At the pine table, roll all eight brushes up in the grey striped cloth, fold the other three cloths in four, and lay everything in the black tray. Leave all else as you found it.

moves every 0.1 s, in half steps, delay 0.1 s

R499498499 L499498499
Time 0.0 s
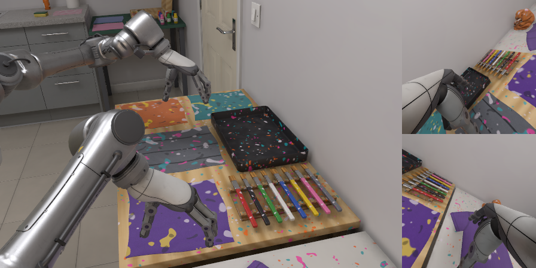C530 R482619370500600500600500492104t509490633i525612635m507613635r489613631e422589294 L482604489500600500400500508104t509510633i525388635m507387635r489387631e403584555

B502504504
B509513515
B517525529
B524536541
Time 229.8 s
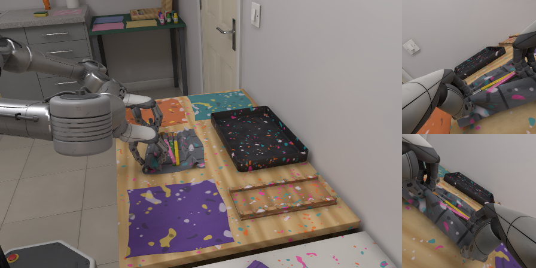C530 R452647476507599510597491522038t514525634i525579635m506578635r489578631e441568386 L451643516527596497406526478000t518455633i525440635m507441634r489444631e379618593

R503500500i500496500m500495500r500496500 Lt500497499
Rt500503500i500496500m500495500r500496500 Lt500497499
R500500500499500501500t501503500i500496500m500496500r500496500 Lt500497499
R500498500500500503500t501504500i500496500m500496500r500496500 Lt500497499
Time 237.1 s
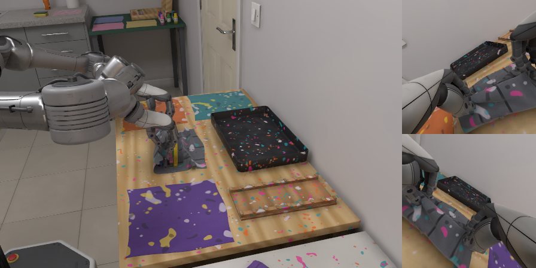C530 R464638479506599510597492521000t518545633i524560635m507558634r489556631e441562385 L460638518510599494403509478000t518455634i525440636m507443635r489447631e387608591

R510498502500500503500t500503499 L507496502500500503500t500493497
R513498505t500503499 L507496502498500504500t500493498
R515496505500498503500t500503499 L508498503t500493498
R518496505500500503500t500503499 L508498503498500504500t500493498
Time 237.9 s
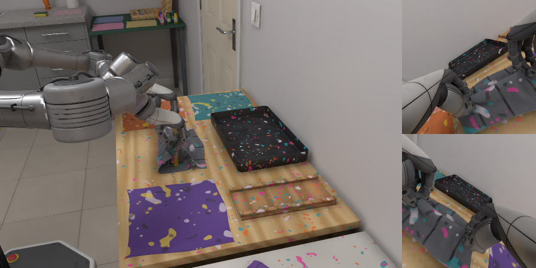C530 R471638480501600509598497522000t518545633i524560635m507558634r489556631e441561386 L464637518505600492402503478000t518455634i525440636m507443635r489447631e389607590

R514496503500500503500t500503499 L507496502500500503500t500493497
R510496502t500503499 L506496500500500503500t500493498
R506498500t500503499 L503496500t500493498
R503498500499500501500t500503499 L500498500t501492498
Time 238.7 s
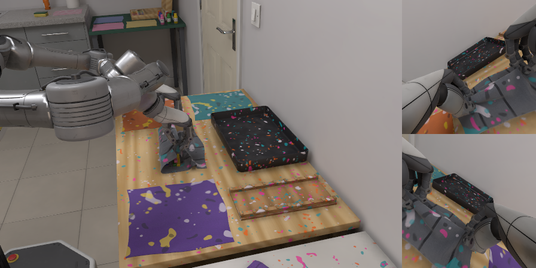C530 R475637481499600508598500522000t518545633i524560634m507558634r489556631e442561387 L466637519501600491402500478000t518455634i525441636m507443635r489447631e390606590

R499498499t500503499 Lt500493498
Rt500503499 Lt500493498
Rt500503499 Lt500493498
Rt500503499 Lt500493498
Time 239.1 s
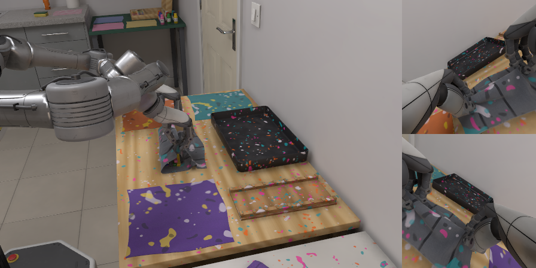C530 R475637481499600509598499522000t518545633i524560634m507558634r489556631e442561387 L466637519502600491402500478000t518455634i525441636m507443635r489447631e390606590

Rt500503499 Lt500493497r500501500
Rt500503499 Lt500493497
Rt500503499 Lt500493497
Rt500503499 Lt500492498i498506498
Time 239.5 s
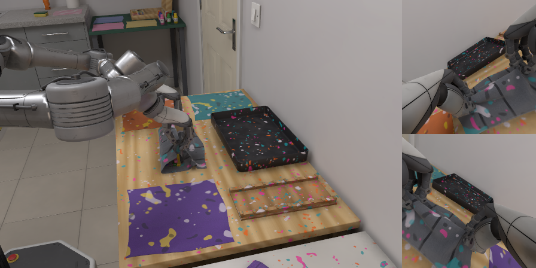C530 R475637481499600509598499522000t518545633i524560634m507558634r489556631e442561387 L466637519502600491402500478000t518455634i525441636m507443635r489448632e390606590

R494496500t500503499 L497496500t500492498
R489494497t500503499 L493496498t500492498
R482492495500500497500t500503499 L486494497502500496500t500493497e498494504
R472490494500500494500t500503499 L476494495503500494500t500493497e494500506
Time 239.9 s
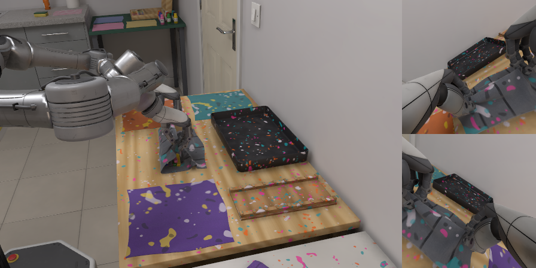C530 R474637481499600509598499522000t518545633i524560634m507558634r489556631e442561387 L465637519502600492402500478000t518455634i525440636m507443635r489448631e390606590

R462486492500500492500t500503499 L472492494504500493500t500493497e494506503
R456486492500500492500t500503499 L466494494503500492500t500492498e491508505
R453488492500500492500t500503499e499488501 L466494494503500492500t500492498
R456490492500500492500t500503499 L468496495503500492500t501492498
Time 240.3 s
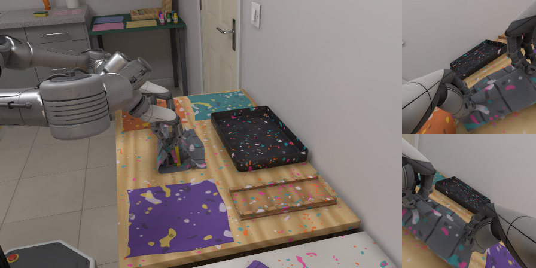C530 R466635479505599509597493522000t518545633i524560635m507558634r489556631e441559385 L460636518508600494403506478000t518455634i525440636m507443635r489448631e388606591

R459494492500500492500t500503499 L468498492503500492500t501492497
R461500491500500492500t500503499 L468500492503500492500t500493497
R461504491500500492500t500503499 L468502492502502493500t500493497
R459506492503500492500t500503499 L468506492500502492500t500492498
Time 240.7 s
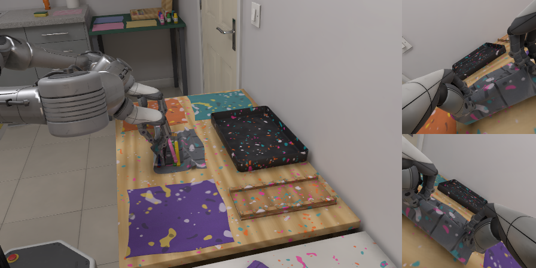C530 R458634477511599510597487522000t518545633i524560635m507558634r489556631e441558385 L453636516514599496403513478000t518455634i525440636m507443635r489448631e386608592

R459510492503500492500t500503499 L466510494502500490500t500492498i499507498
R459512492502500490500t500503499 L466510494502500490500t501492498
R462514492500500492500t500503499 L468514492503500492500t500493497
R463516494500500492500t500503499 L469514494503500492500t501492497m499503499
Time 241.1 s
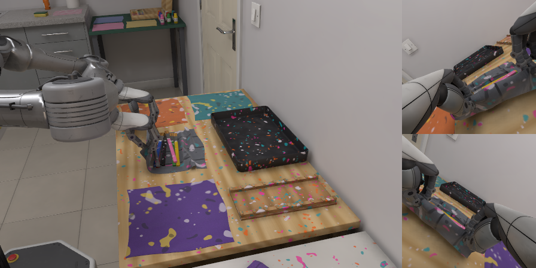C530 R450636475518598512596480521000t518545633i524560635m507558634r489556631e441561386 L447638515521598497404520479000t518455634i525440636m507443635r489448631e383613593

R466520494500500492500t500503499 L470516492503500492500t501492497
R468524492500500492500t500503499 L472522494502500493500t501492497e487520501
R469530494502500493500t500503499 L473526495502500493500t501492497e484520501
R472536494502500493500t500503499 L473530495502500493500t501491497i499508497e480524500
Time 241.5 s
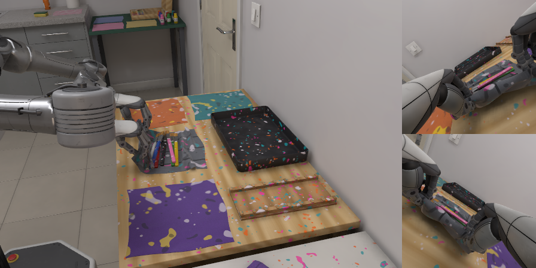C530 R444641474524596513594474521000t518545633i524560635m507558634r489556631e442566389 L441642514527596499406526479000t518455634i525441636m506444635r489448631e380618592

R476534495502500493500t500503499 L476528495502500493500t501491497e482524498
R480526497500500494500t500503499 L482522495t501491497e486518500
R487518498t500503499 L489514497500500497500t501491497e492510500
R493508498500500497500t500503499 Lt501491497
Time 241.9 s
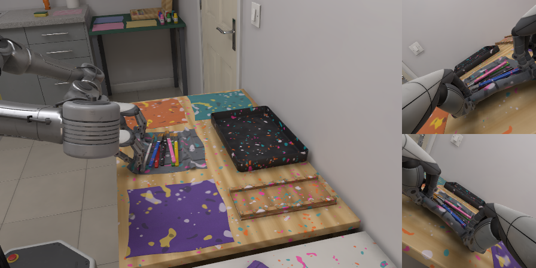C530 R440647473528595514593470521000t518545633i524560634m507558634r489556631e443574391 L437647513531595500407530479000t518455634i525441636m506444635r489448631e376622592

R499502499t500503499 Lt501491497
Rt500503499 Lt501491497
Rt500503499 L497498500t501491497
Rt500503499 Lt501491497
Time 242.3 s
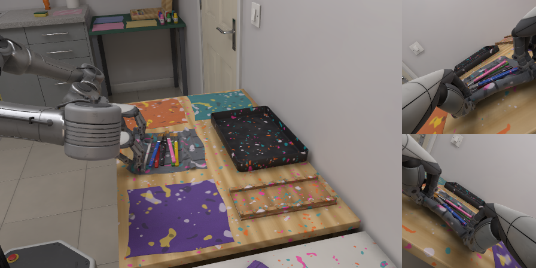C530 R440648473529595514593469521000t518545633i524560634m507558634r489556631e443575392 L437648513531595499407531479000t518455634i525441636m506444635r489448631e376623592

Rt500503499i500498499m500499500 Lt501492498i499506498
Rt499500500i500499500m500501500r500503500 Lt500497499i499503499m500499500r500496500
R497500497t499496502i500501501m500502501r500505500 Lt499503500i499499499m500496500r500493500
Rt499495502i500501501m500503501r500506500 Lt499505500i499498499m500495500r500493500
R499498499 Lt499505501i500497500r500493500
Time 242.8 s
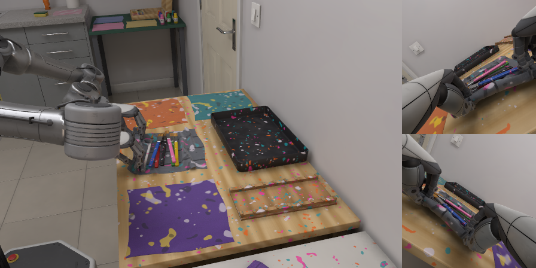C530 R439648473529595514593469521001t517543634i524560635m507560635r489559631e443575392 L437648513531595500407530479000t517457634i525441635m506442635r489443631e376623592

Lr500496500
Rt499497500i500503500m500503500r500503500 Lt499504500i500497500m500497500r500495500
R497498500 L496498498
R496498498 L496496498i500498500
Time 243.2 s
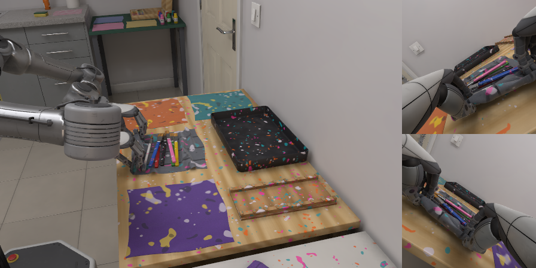C530 R440648473529595514593469521006t517540635i524561635m507562635r489562631e443575392 L437648513531595500407530479007t517461635i525438636m506438635r489438631e376623592

R493498498t499496500i500504500m500504500r500504500 L496496498t499503500i500496500m500496500r500497500
R493496498t500498500i500502500m500502500r500502500 L496496498r500497500
Rt499495500i500505500m500505500r500505500 L494496500t499504500i500495500m500495500r500495500
R496496498t500498500i500501500m500501500r500501500 L494496500i500498500m500498500r500497500
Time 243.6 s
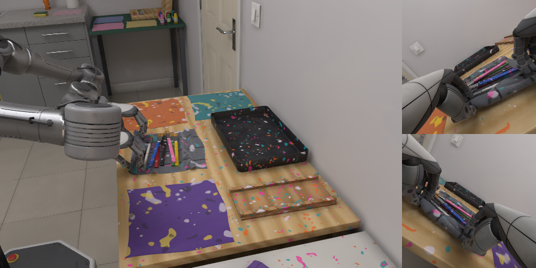C530 R439648473529595514593469521014t516536634i524566635m507566635r489566631e443575392 L437647513531595499407530479014t516465634i525434635m506434635r489434631e376623592

R496496498t499496500i500504500m500504500r500504500 L496496498t499505500i500495500m500495500r500495500
R496494498t500499500i500501500m500501500r500501500 L496496498t500502500i500498500m500498500r500498500
Rt499495500i500505500m500505500r500505500 L496496498t499505500i500495500m500495500r500495500
R499492499500500503500t500498500i500502500m500502500r500502500 L499492499t500502500i500498500m500498500r500498500
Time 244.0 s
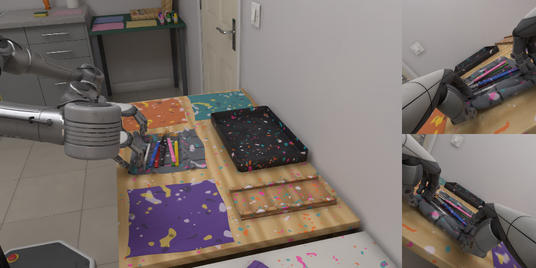C530 R438647473529595514593469521021t516532634i524569635m507569635r489570631e443575392 L436647512531595499407530479024t515469634i525429635m506429635r489429631e376623592

R503484500498500504500t499495500i500505500m500505500r500504500 L501484499500500503500t499505500i500495500m500495500r500495500
R507474502498500507500t500499500i500501500m500501500r500501500 L506474500500500508500t500502500i500498500m500498500r500498500
R511464503498500513500t499496500i500504500m500504500r500504500 L507464502498500513500t499505500i500495500m500495500r500495500
R514456503498500516500t500499500i500501500m500501500r500502500 L510456502497500514500t500502500i500498500m500498500r500498500
